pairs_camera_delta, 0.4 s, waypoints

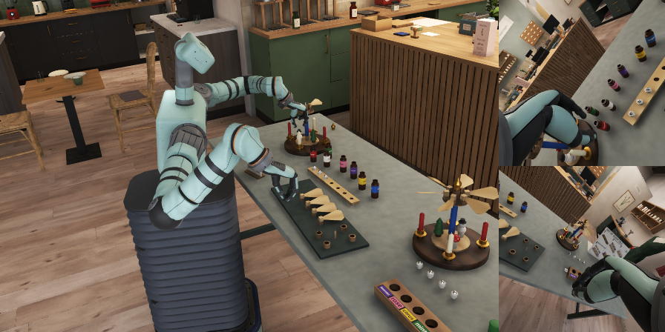R 94 79 1190, 10 88 46, 100 -8 -5, 0, tips 12 36 104, 18 44 105, 3 41 105. L 209 -173 1894, 7 87 48, -97 17 -18, 14, tips 13 -20 105, 13 -58 106, 5 -36 63. Base. Camera 928, -10 -89 -45

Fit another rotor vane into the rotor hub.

R: position x=+0 y=+0 z=+0 rotation rx=+0.1 ry=+0.0 rz=+0.0 thumb thumb_x=+0 thumb_y=+4 thumb_z=-1 index index_x=+0 index_y=-2 index_z=-1 middle middle_x=+0 middle_y=-1 middle_z=-1 | L: position x=-6 y=+66 z=-68 rotation rx=+1.7 ry=+22.8 rz=+11.7 grip=-1 thumb thumb_x=+0 thumb_y=+0 thumb_z=+0 index index_x=+0 index_y=+0 index_z=+0 middle middle_x=+0 middle_y=+0 middle_z=-1 | base forward=+0 left=+0 turn_left=+0.0
